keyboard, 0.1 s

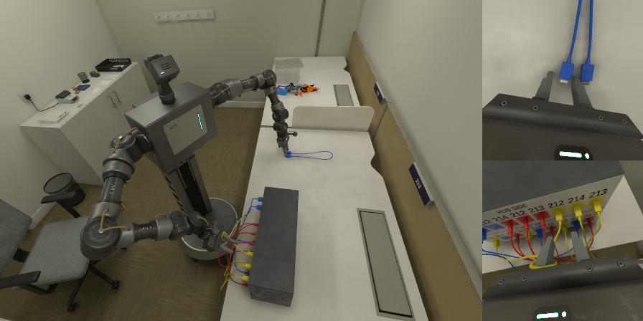R -126 935 416, 67 73 -15, -22 -1 -98, 33. L 223 1113 1174, 22 97 -10, -39 0 -92, 35. Base. Camera 1127, -6 71 70, 100 9 0

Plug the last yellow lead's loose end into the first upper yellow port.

-
